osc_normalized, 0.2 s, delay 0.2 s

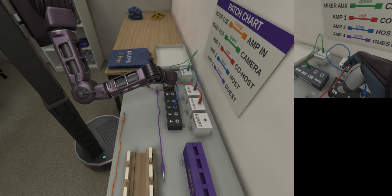R 387 -430 177, 38 46 -80, 80 -60 3, 28, tips 13 11 104, 13 67 105, 5 37 62, -9 34 55, -18 32 50. Base. Camera -52 -793 630, 43 54 -72, 75 -66 -4

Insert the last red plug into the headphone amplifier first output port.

[0.006, 0.210, -0.158, -0.027, 0.022, 0.225, 0.31, 0.000, 0.000, 0.000, 0.000, 0.000, 0.000, 0.000, 0.000, 0.000, 0.000, 0.000, 0.000, 0.000, 0.000, 0.000, 0.000, 0.000, 0.000]
